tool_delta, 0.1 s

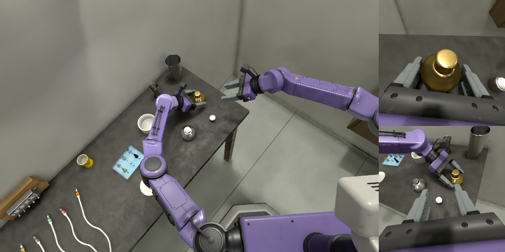R 65 825 514, -78 59 18, 23 0 97, 50. L -64 1001 600, 66 60 46, 57 0 -82, 77. Camera 1829, -10 91 41, 99 11 0

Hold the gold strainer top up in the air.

R500499500 L530513481500500500490
